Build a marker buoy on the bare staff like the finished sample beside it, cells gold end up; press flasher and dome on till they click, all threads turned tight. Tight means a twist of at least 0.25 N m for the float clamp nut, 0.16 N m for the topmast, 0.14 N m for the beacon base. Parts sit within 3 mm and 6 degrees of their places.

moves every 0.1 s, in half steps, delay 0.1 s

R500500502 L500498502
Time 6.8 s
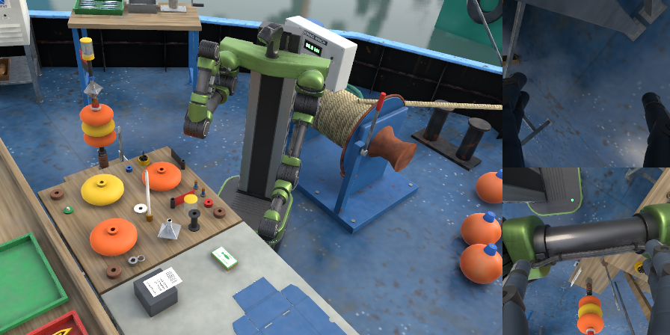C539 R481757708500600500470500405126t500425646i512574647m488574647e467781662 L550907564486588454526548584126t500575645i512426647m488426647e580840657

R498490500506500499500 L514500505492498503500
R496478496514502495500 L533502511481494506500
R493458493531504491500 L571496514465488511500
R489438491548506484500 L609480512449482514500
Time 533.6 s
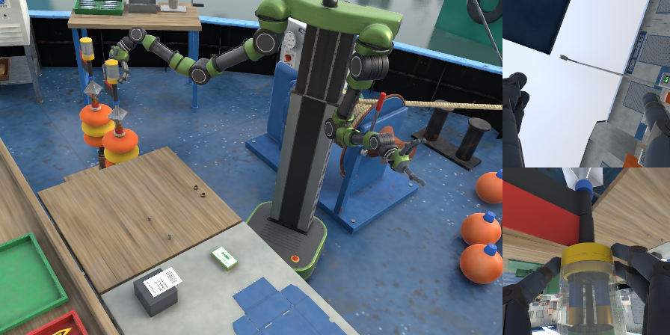C539 R363758713485579440597501477051t500466645i512535647m488534647e468742719 L672722545524441423518581444126t500575645i512426647m488426647e632776672

Rt500516496i500485497m500486497
Rt500514497i500486498m500487498
Ri500487498m500488498
Rt500513497
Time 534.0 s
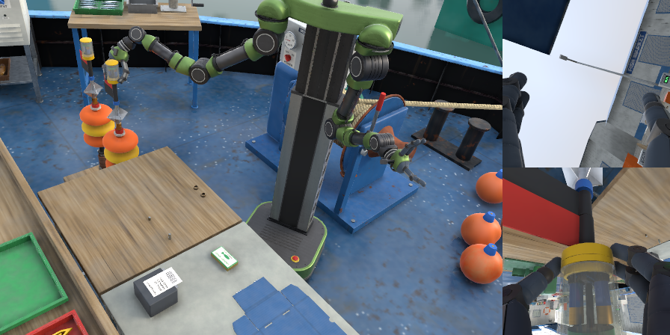C539 R363758713486578439598501478050t500467645i512535646m488534647e468741719 L672722545524441423518581444126t500575645i512426647m488426647e632776672

Rt500512498i500488498m500489498
hold
R506490501t500511498i500489498m500490498
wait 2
R504490502
hold
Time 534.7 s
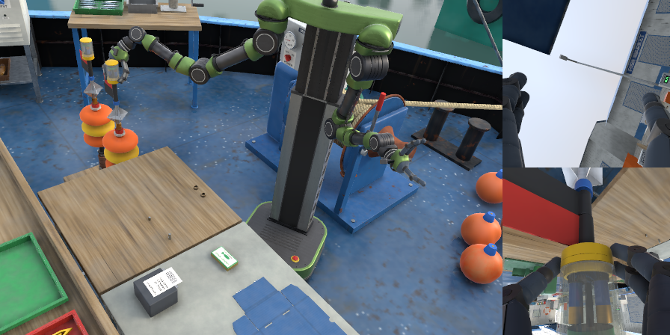C539 R363758713486578439598501478051t500466645i512535646m488534647e468741719 L672722545524441423518581444126t500575645i512426647m488426647e632776672

hold
R508492501500544500500
R510492497500588500500
R515492493498626500500
R515492491498644502500
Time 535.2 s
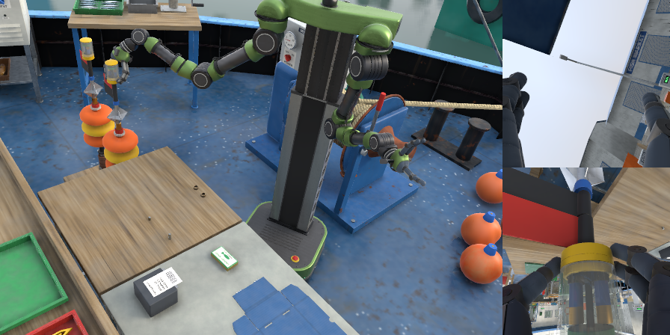C539 R363758713473579445589500455051t500466645i512535646m488534647e471746717 L672722545524441423518581444126t500575645i512426647m488426647e632776672

R511492491498650504500
R509492491498654504500
R505492490498654502500
R505490490500654502500
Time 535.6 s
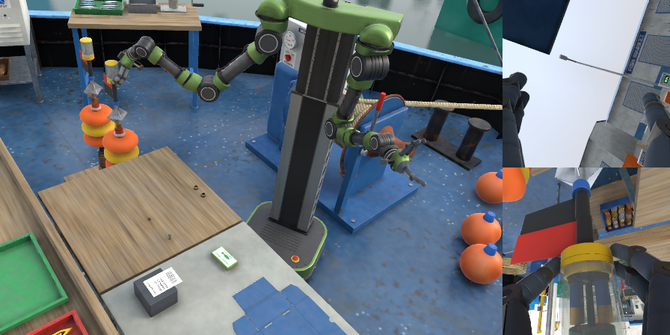C539 R364758712442578479533499406051t500466645i512534646m488534647e478755704 L673722545524442423518581444126t500575645i512426647m488426647e632776672

R503492490500654500500
R503490490500648500500t500508499i500493499m500493499
R505490494502612500500t500503500i500497500m500498500
R508490497t500499500i500501500m500501500
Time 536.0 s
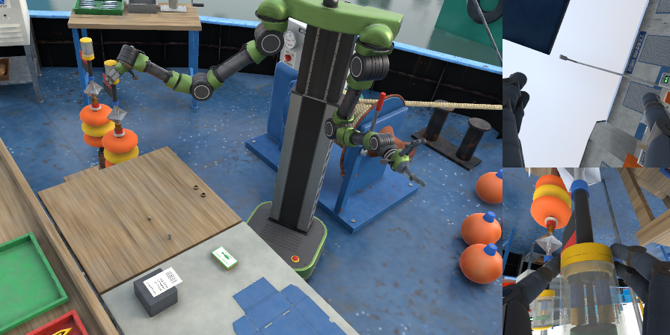C539 R363758711444579525457498410051t500466645i512535647m488534647e469747691 L672722545524442423518581444126t500575645i512426647m488426647e632776673

Rt500498500i500502500m500502500
Rt500497500i500503500m500503500
Rt500497500i500504500m500504500
R504498500t500497500i500503500
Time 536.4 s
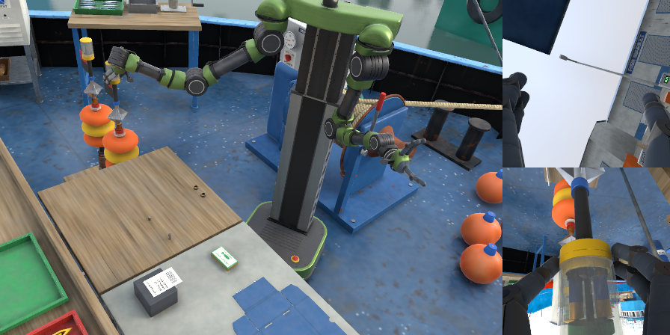C539 R364757711450578537439499420057t500463646i512537647m488536647e463739688 L673722545524441423518581444126t500575645i512426647m488426647e632776673

hold
R502500502500494500500
R502500504500456500500
R505498510500412500500
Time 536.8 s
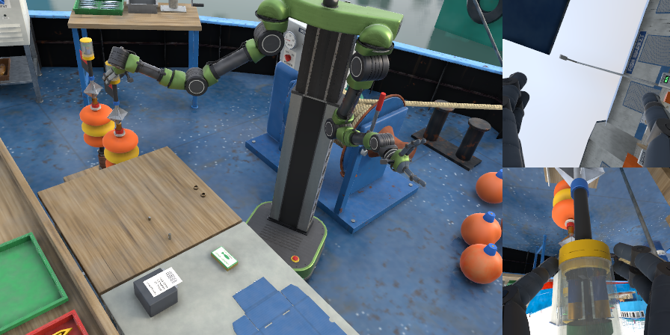C539 R364757711449578536441499420061t500460646i512539647m488539647e463739687 L672722545524442423518581444126t500575645i512426647m488426647e632776673

R507498513502376500500
R509494515504358502500
R507494515504352504500
R505494514503350506500
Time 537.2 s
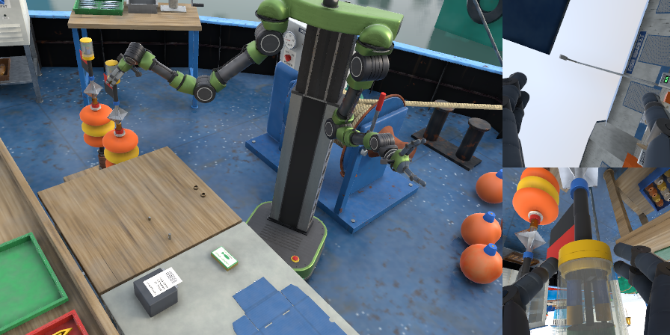C539 R364758712439579494508498400062t500460646i512539647m488539647e475753698 L673722545524441423518581444126t500575645i512426647m488426647e632776673

R501494514503348506500
R497492514501348506500t500504500i500496500m500496500
R495492514501348506500t500505500i500495500m500495500
R495490514499356506500t500505500i500495500
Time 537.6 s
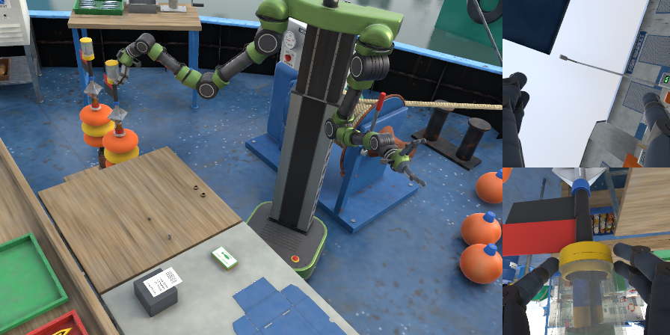C539 R364758712457579457570499429059t500462646i512538647m488537647e477754708 L672722545524441423518581444126t500575645i512426647m488426647e632776673

R497490512499394506500t500501500i500499500m500499500
R499490508497444506500t500507499i500495499m500495499
R506494501498516504500t500513497i500490498m500490498
R510496495498576500500t500516496i500487498m500487497
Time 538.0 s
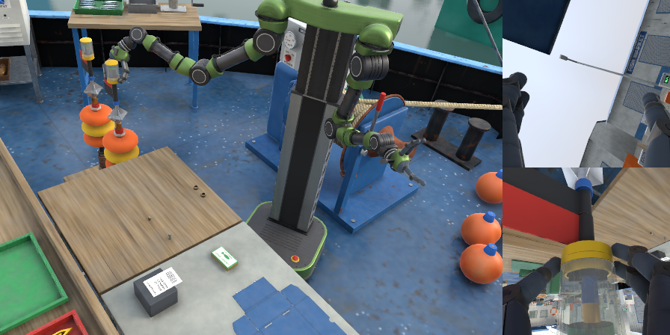C539 R363758713483578440597501474052t500465645i512535647m488535647e468742719 L672722545524441423518581444126t500575645i512426647m488426647e632776672

R513496491498620500500
R513494491498640500500i500487498m500487498
R511494491498650502500t500513497i500488498m500488498
R507494491498652502500
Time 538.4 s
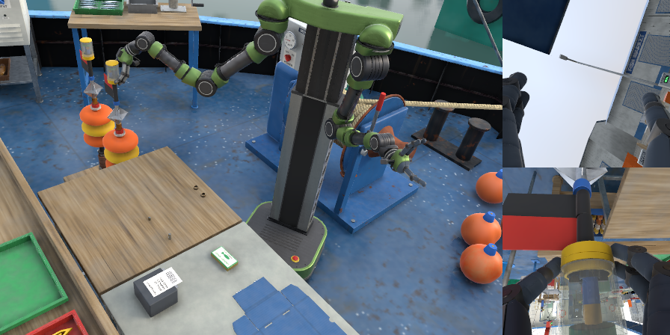C539 R364758712454579458567499425050t500467645i512534646m488534647e476752711 L673722545524442423518581444126t500575645i512426647m488426647e632776672

R505494490500654502500i500489498m500489498
R503494490500654502500
R501494488500654502500t500512498
R501494488502648500500t500509499i500492499m500492499
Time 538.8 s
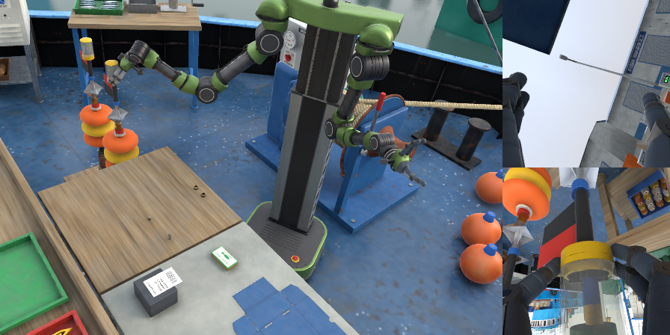C539 R364758712439578508483497401050t500467645i512534646m488534647e473751694 L673722545524442423518581444126t500575645i512426647m488426647e632776673

R503492490502610500500t500503500i500497500m500497500
Rt500499500i500501500m500501500
R506492499502530500500t500498500i500502500m500502500
Rt500497500i500503500m500503500
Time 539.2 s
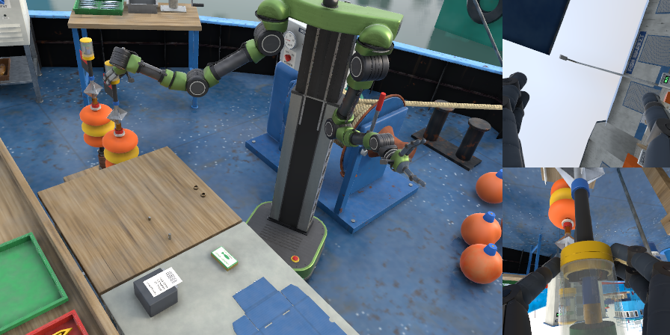C539 R364758711449578536441498420054t500464645i512535647m488535647e464740688 L672722545524441423518581444126t500575645i512426647m488426647e632776673

Rt500497500i500504500m500504500
R504496500i500503500
hold
R502500502500492500500t500499500
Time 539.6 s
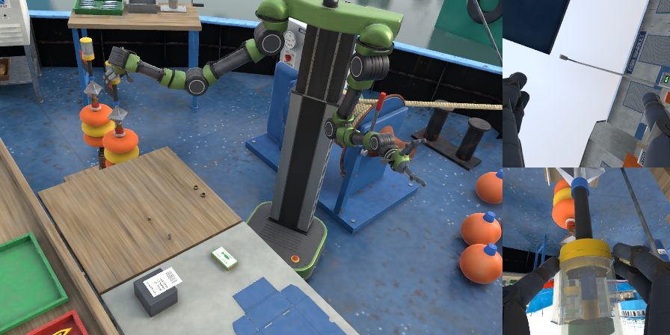C539 R364757711450578537439499421060t500462645i512539646m488538647e463739687 L673722545524442423518581444126t500575645i512426647m488426647e632776673

R502500504500456500500t500499500
R505500508500412500500t500499500
R507498513502376500500
R509494515504358502500
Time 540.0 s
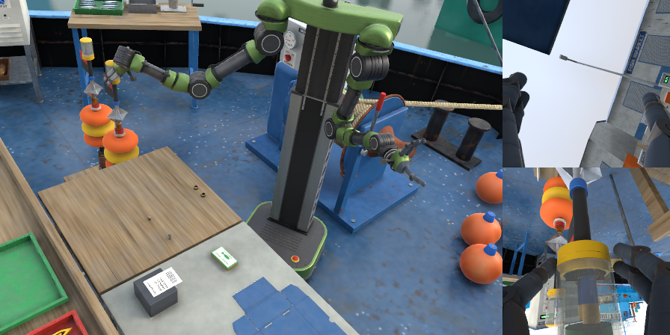C539 R364758711441579517469498405061t500460645i512539646m488539647e470748692 L672722545524441423518581444126t500575645i512426647m488426647e632776673

R507492517504352502500
R505494514504350504500
R499494514504348504500
R497494514503348506500t500504500i500496500m500496500
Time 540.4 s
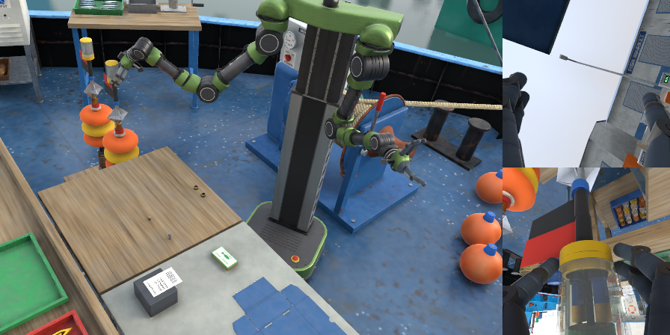C539 R364758712444579476537499407061t500460645i512539646m488539647e477755701 L673722545524441423518581444126t500575645i512426647m488426647e632776673

R495492514501348506500t500505500i500495500m500495500
R495490514499356506500i500495500m500495500
R497488512499394506500t500502500i500499500m500498500
R499490508497436506500t500507499i500494499m500494499
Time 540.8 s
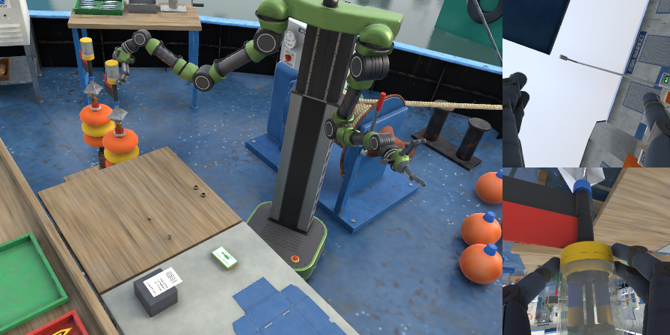C539 R363758713479579442594500466054t500464645i512536647m488535647e469744717 L672722545524441423518581444126t500575645i512426647m488426647e632776673

Rt500514497i500489498m500490498
Rt500517496i500486497m500488497
hold
Rt500516497i500485498m500488498
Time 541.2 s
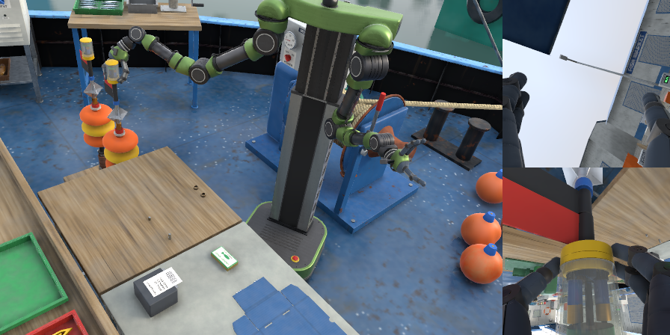C539 R363758713486578440598501478050t500466645i512535646m488533646e468741719 L672722545524441423518581444126t500575645i512426647m488426647e632776672

hold
hold
R508494501500544500500
R510494497500588500500
R513494493498626500500t500513497i500487498m500490498
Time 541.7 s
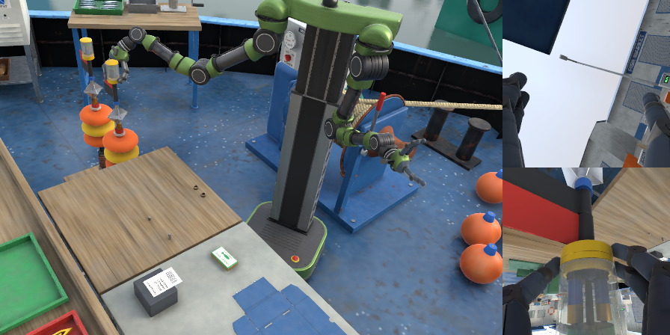C539 R363758713481578441595500470050t500466645i512535647m488533647e468742719 L672722545524441423518581444126t500575645i512426647m488426647e632776672

R513494491498644502500i500488498
R511494491498650504500t500511498i500489498m500491498
R507494491498652504500
R505494490500654502500i500490498m500492498
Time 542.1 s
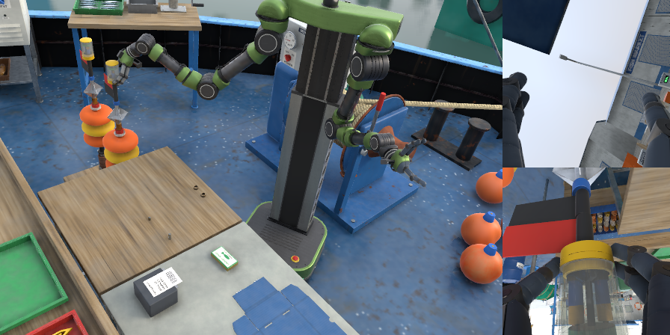C539 R364758712444578473542499409050t500466645i512535647m488533647e478755704 L673722545524442423518581444126t500575645i512426647m488426647e632776672

R505494490500654502500
R503494488500654500500
R503494488500646500500t500508499i500492499m500494499
R503492490502610500500t500503500i500497500m500498500
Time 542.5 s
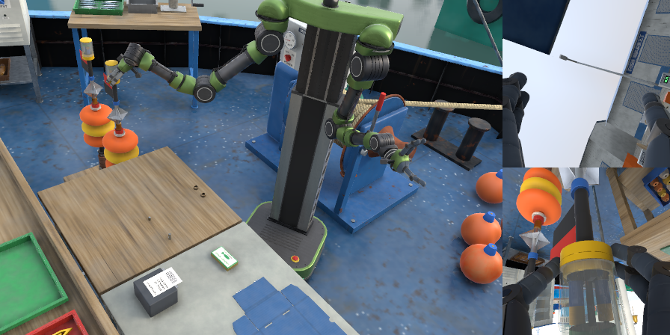C539 R364758712440578515473498404050t500466645i512535647m488533646e473751694 L672722545524442423518581444126t500575645i512426647m488426647e632776673

R505492494502566500500t500499500i500501500m500501500
Rt500498500i500502500m500502500
Rt500497500i500503500m500503500
Rt500497500i500504500m500504500
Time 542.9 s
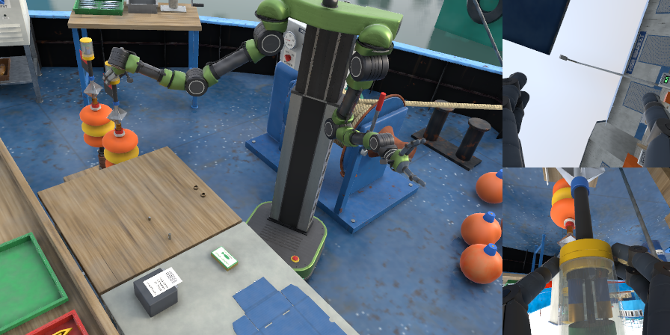C539 R364757711449578537439499420056t500463645i512536647m488535647e463739688 L672722545524441423518581444126t500575645i512426647m488426647e632776673

Ri500503500
R504498500
R502500502500494500500t500499500
R503500506500456500500m500501500
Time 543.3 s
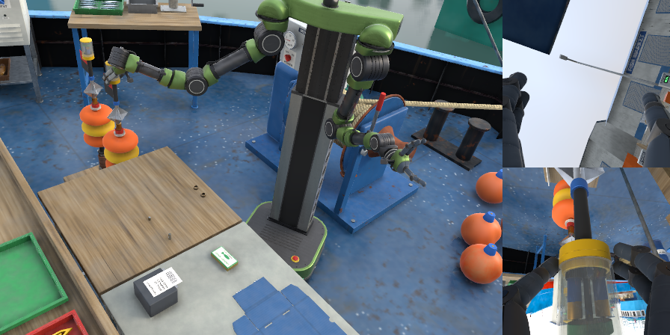C539 R364757711450578537439499421060t500461645i512539647m488538647e463739687 L673722545524442423518581444126t500575645i512426647m488426647e632776673

R505500508500412500500
R507498513502376500500
R507494515504358502500
R507492515506352505500
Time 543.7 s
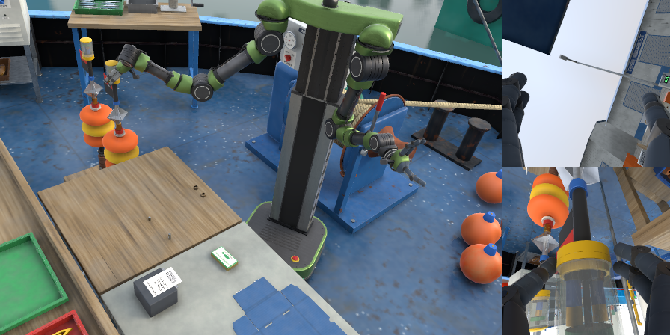C539 R363758711440579512478498402061t500460645i512539647m488539647e470748692 L672722545524441423518581444126t500575645i512426647m488426647e632776673

R505494514506350505500
R501494514504348504500
R497494514502348504500t500504500i500496500m500496500
R495492514501348506500t500505500i500495500m500495500
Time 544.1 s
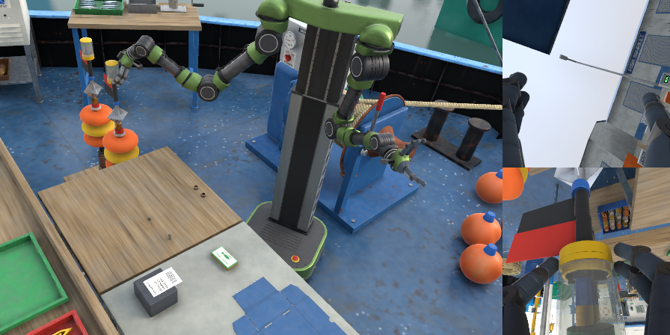C539 R364758712453579461563499422060t500461645i512539647m488538647e477754708 L673722545524441423518581444126t500575645i512426647m488426647e632776673

R495490514499356506500t500505500i500495500m500495500
R497488512499394508500t500501500i500499500m500499500
R499490508497444506500t500505499i500495499m500496499
R506492501498516504500t500512497i500490498m500492498
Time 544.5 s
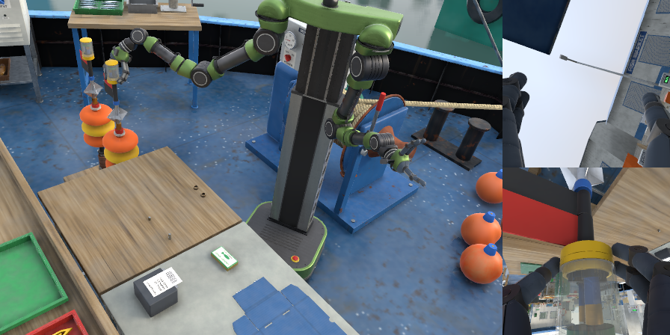C539 R363758713481579441596501470054t500464645i512536647m488535647e470744717 L672722545524441423518581444126t500575645i512426647m488426647e632776673

R510496497498576500500t500517496i500486497m500488497
R513496491498620500500m500488498
R513494491498640500500t500516497i500485498m500487498
R511494491498648502500
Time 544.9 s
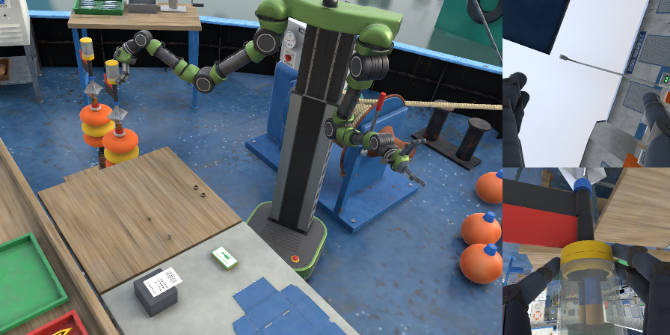C539 R364758712463579451580500439051t500466645i512535646m488534646e473749714 L673722545524442423518581444126t500575645i512426647m488426647e632776672

R507494491498652502500
R505494490498654502500
R503494490500654502500
R501494488500654502500
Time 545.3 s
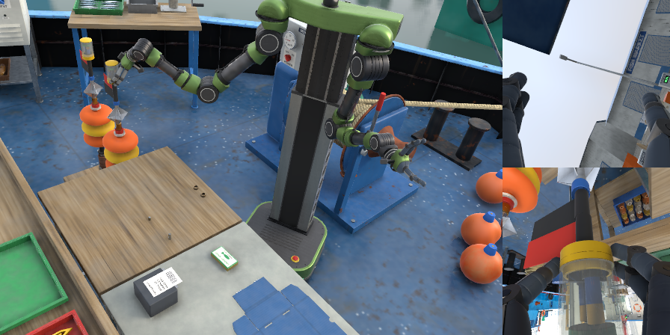C539 R364758712439579490513498401051t500466645i512535647m488533646e477755700 L672722545524442423518581444126t500575645i512426647m488426647e632776673

R501494488500648500500t500512498i500490499m500491499
R503492490502610500500t500504500i500497500m500497500
R504492496502566500500t500499500i500501500m500501500
Rt500498500i500502500m500502500
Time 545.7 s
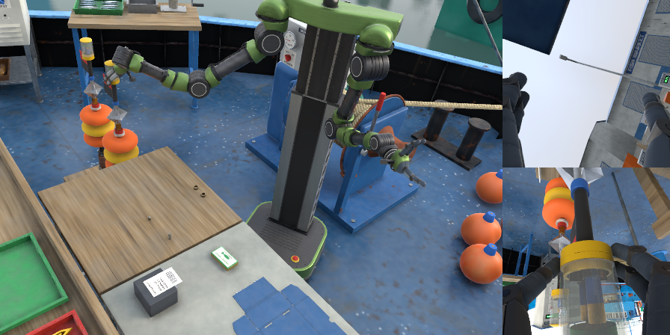C539 R364758711447578533446498416052t500465645i512535647m488534647e466743689 L672722545524442423518581444126t500575645i512426647m488426647e632776673

R506494501t500497500i500503500m500503500
Rt500497500i500504500m500503500
Ri500502500
hold
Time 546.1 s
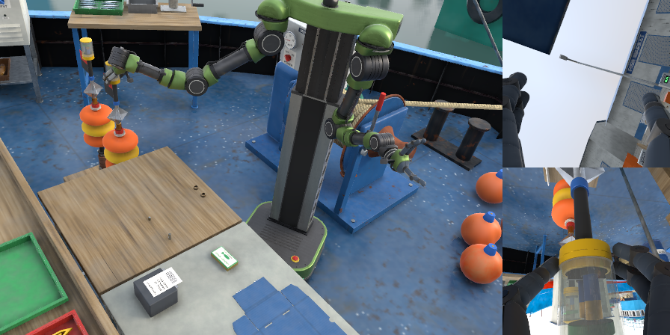C539 R364757711449578537439498420059t500461645i512539647m488537647e463739688 L673722545524441423518581444126t500575645i512426647m488426647e632776673

R502498500500494498500m500502500
R503500506500456500500
R505500510500412500500
R507500515502376500500
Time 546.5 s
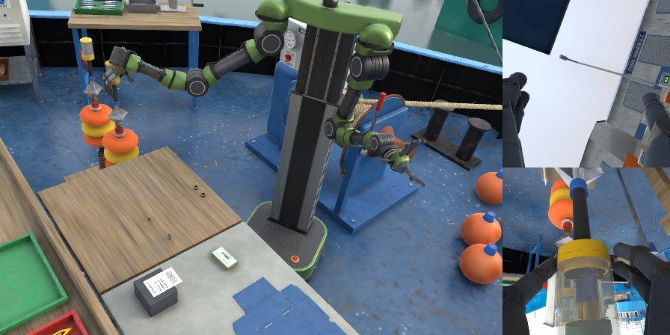C539 R364758711445579527454498411061t500461645i512539647m488538647e467744690 L672722545524442423518581444126t500575645i512426647m488426647e632776673

R507494515504358502500
R507492515506352505500
R505492514504350504500t500499501
R501494514503350506500
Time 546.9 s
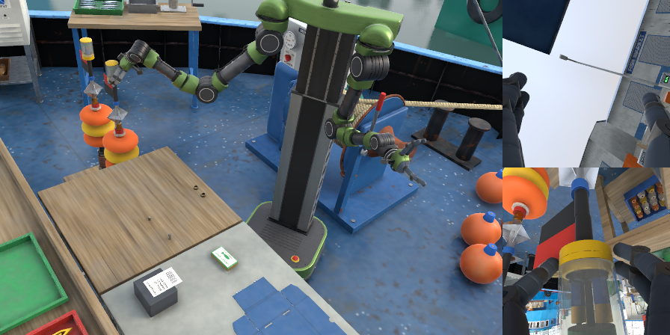C539 R364758712440579488518498402061t500461645i512539647m488539647e476753698 L673722545524441423518581444126t500575645i512426647m488426647e632776673

R497494514501348506500t500504501i500496500m500496500
R495494514501348506500t500505500i500495500m500495500
R495490514501356506500m500495500
R497488512499394506500i500498499m500498499
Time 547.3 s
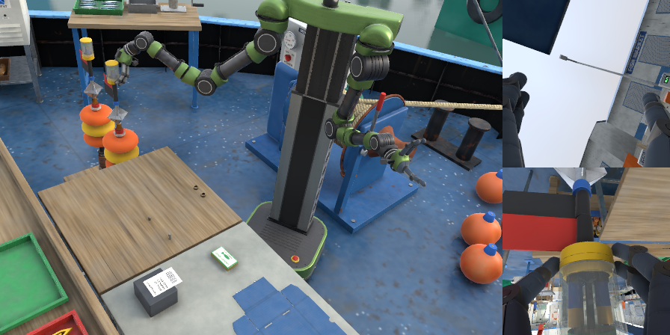C539 R363759712471579446588500452055t500464646i512536647m488535647e472748715 L672722545524441423518581444126t500575645i512426647m488426647e632776673

R499488508497436506500t500507498i500494499m500495499
Rt500513497i500489498m500491498
Rt500516496i500487498m500488498
hold
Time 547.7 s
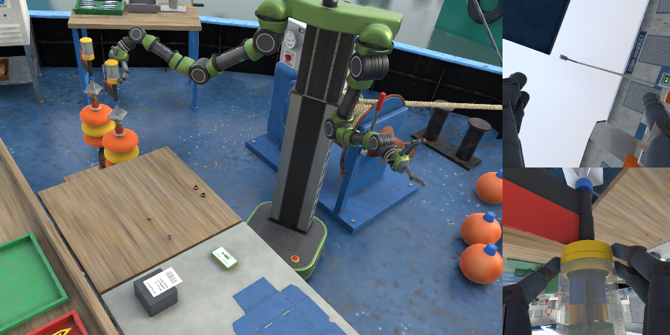C539 R363758713485578439597501478051t500466645i512535647m488534646e468741719 L672722545524441423518581444126t500575645i512426647m488426647e632776672

Rt500516496i500485497m500486497
Rm500487498
Rt500515497i500486498
R504494502500508502500t500514497i500487498m500488498
R508494499500544500500t500512498i500488498m500490498
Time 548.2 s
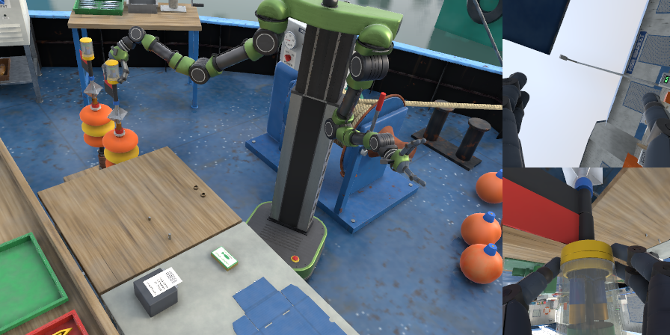C539 R363758713486578439598501478050t500466645i512535647m488533647e467741719 L672722545524441423518581444126t500575645i512426647m488426647e632776672

R510496495500588500500
R513496493498622500500i500489498
R513494491498642502500
R511494491498648502500
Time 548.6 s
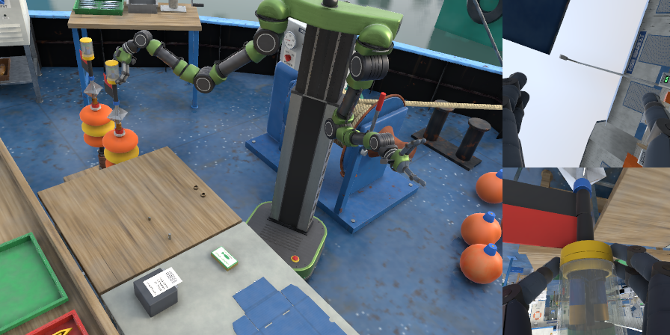C539 R364758712463579451580500439050t500466645i512534647m488533646e473749714 L673722545524442423518581444126t500575645i512426647m488426647e632776672

R507494491498652502500
R505494490500654502500t500511498i500490498m500491498
R505494490500654502500
R503494490500654500500
